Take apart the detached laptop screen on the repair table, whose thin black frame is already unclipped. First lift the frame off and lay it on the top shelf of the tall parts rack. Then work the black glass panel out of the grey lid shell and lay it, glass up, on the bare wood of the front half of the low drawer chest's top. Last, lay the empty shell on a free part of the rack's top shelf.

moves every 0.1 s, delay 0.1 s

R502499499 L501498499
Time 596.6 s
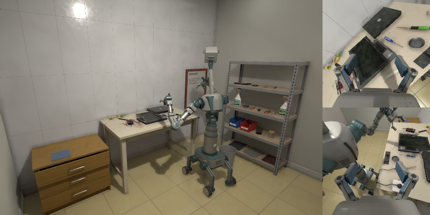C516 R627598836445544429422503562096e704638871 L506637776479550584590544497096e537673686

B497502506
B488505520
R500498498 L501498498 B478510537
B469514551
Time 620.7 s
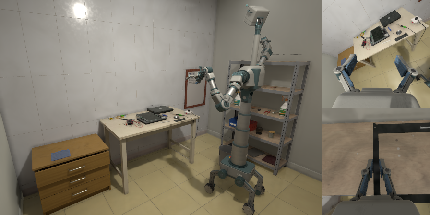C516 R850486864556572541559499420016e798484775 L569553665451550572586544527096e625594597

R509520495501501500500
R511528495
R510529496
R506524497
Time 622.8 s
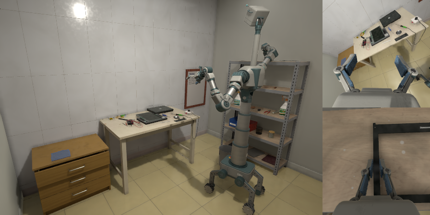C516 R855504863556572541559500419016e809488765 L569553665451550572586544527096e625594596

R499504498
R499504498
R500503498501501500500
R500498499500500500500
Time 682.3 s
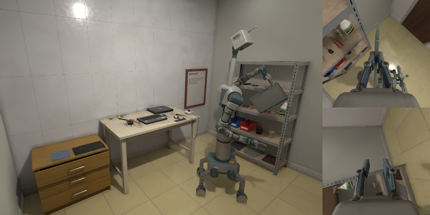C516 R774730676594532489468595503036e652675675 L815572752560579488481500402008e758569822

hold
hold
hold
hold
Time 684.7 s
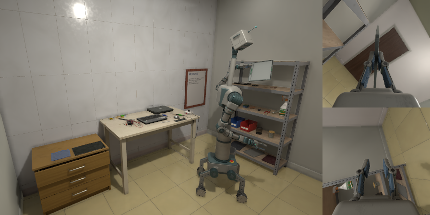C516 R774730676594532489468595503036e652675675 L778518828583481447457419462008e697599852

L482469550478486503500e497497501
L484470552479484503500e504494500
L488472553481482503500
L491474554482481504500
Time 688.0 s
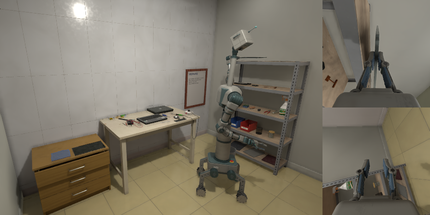C516 R774730676594532489468595503036e652675675 L774503912582498557498400499008e726574845

L498511498
L498504498
hold
hold
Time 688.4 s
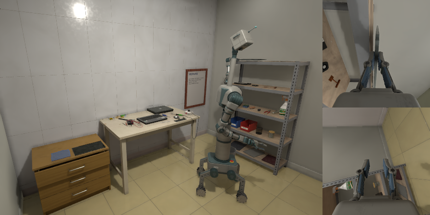C516 R774730676594532489468595503036e652675675 L774506912582498557498400499008e724579847

hold
L498498498
L498500498
L498502498500500499500
L498503499
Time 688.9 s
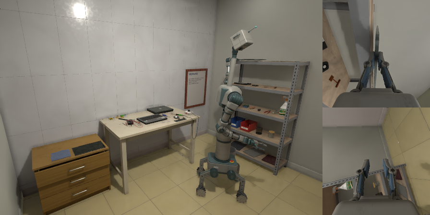C516 R774730676594532489468595503036e652675675 L774507912582498557498400499008e723580847

L498503499
L498503499
L498503498
L498503498
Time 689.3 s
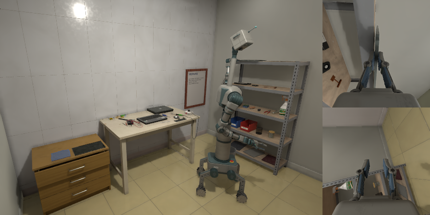C516 R774730676594532489468595503036e652675675 L774510912582498558498400499008e720583849

L498497499500500499500
hold
hold
hold
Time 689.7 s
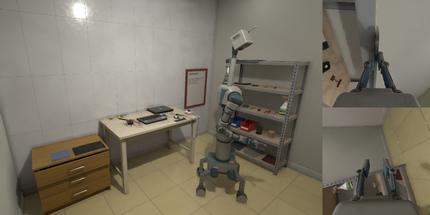C516 R774730676594532489468595503036e652675675 L774510912582498557498400499008e720583848

hold
hold
L498498499500500500514
hold
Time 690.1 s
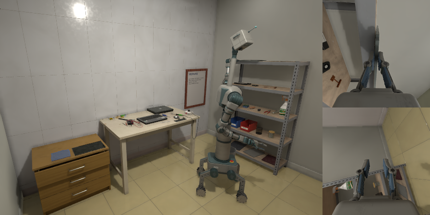C516 R774730676594532489468595503036e652675675 L774510912582498558498400499008e720583848

L499498499501500500500
hold
L498498499
L496498497
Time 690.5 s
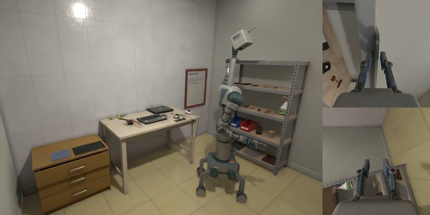C516 R774730676594532489468595503036e652675675 L774510912582498558499400499022e720583848

L493498495
L488498491
L484497487499500501500
L488496483498500502500
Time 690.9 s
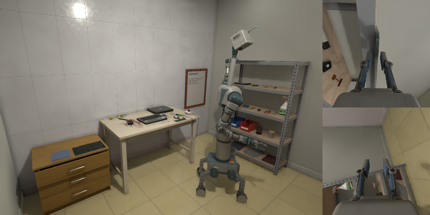C516 R774730676594532489468595503036e652675675 L770510909582499558499400499022e718584849

L497494478497500504500
L508493474496500507500
L516491471494500509500
L520491470493500509500
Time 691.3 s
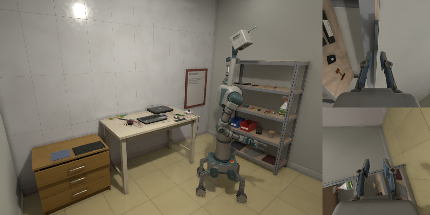C516 R774730676594532489468595503036e653675675 L773508899581510557508400505022e725578846

L520490470494500509500
L518491472494500510500e514475486
L517491473494500509500e508475488
L512492479496499507500e504481491
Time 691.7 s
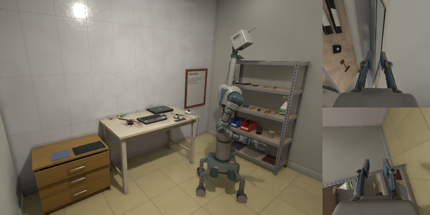C516 R774730676594532489468595503036e653675675 L782505887579526555522404515022e732567840

L508495485497500504500
L504497493498500502500
L503498499
L504498504e496499501
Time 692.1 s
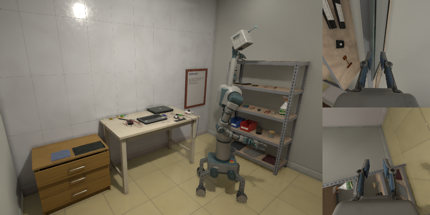C516 R774730676594532489468595503036e653675675 L786504883578531555526405518022e734563838

L507498506e495498502
L510498508
L513498508
L514498509
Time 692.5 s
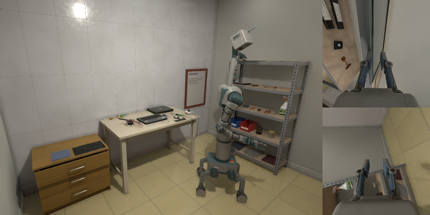C516 R774730676594532489468595503036e653675675 L790504887578531555526405518022e733562837

L515498509
L514498509
L513498510
L511497508
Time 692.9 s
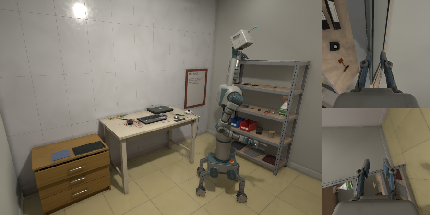C516 R774730676594532489468595503036e653675675 L797504892578532554526405518022e735558835

L509497506
L506497504
L503498502
L501498501
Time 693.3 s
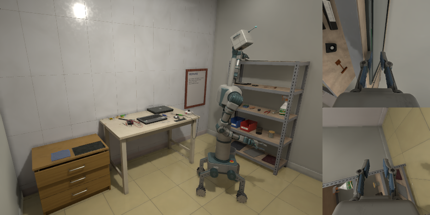C516 R774730676594532489468595503036e653675675 L801504894578531555526405518022e736556833

hold
hold
hold
L493497495
L486495490
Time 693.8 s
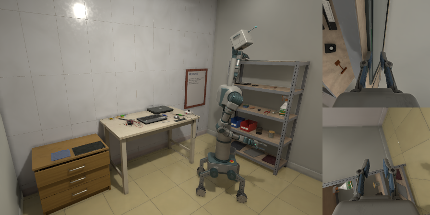C516 R774730676594532489468595503036e653675675 L801504894578531555526405518022e736556833

L476492484
L467489478500500500511
L461487474e490503507
L458486472500500500529e489500506
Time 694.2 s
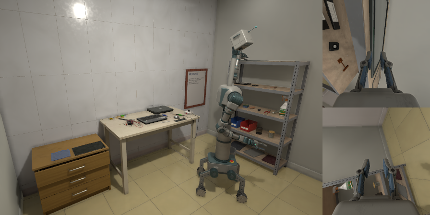C516 R774730676594532489468595503036e652675675 L791501887578531555526405517030e733559836

L459486473
L463487475499500500519
L473491481
L483494488
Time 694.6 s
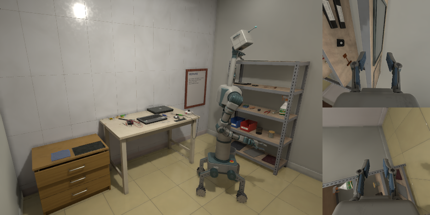C516 R774730676594532489468595503036e652675675 L775496876578530555525405517060e730557836

L491496494
hold
hold
hold
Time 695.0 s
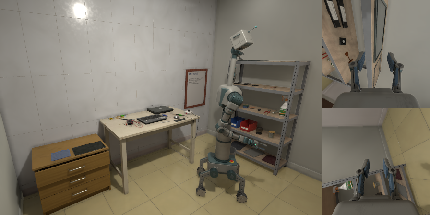C516 R774730676594532489468595503036e652675675 L772495874578531555526405518060e730556836

hold
hold
L499498499
hold
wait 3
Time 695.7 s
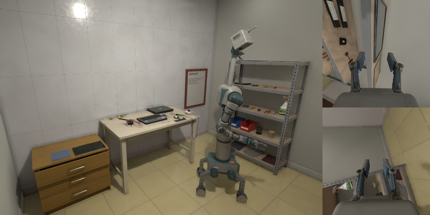C516 R774730676594532489468595503036e653675675 L773495874578531555526405518060e730556836

hold
hold
hold
hold
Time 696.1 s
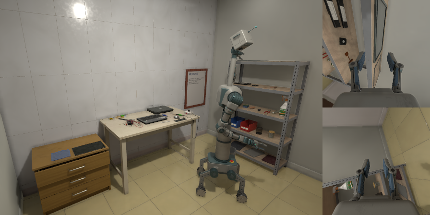C516 R774730676594532489468595503036e653675675 L773495874578531555526405518060e730556836

hold
hold
hold
hold
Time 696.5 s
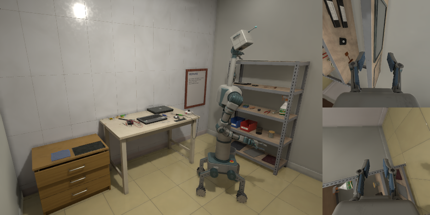C516 R774730676594532489468595503036e652675675 L773495874578531555526405518060e730556836

done
